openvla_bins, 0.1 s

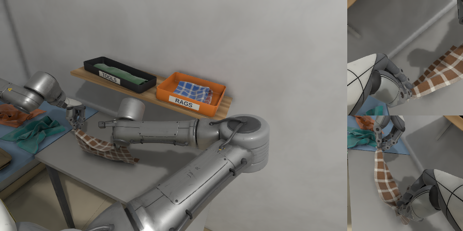R -223 113 779, -18 86 47, -37 -50 78, 0, tips 17 44 134, 25 55 136, 6 56 137, -11 51 132. L -417 45 832, -19 87 45, -44 33 -84, 0, tips 18 -46 133, 25 -59 135, 7 -58 134, -12 -54 132. Base. Camera 752, 13 -81 -57

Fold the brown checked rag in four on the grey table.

133 126 122 126 127 128 0 128 128 128 128 128 128 128 128 128 128 128 128 132 126 122 125 127 128 0 128 128 128 128 128 128 128 128 128 128 128 128 128 128 128
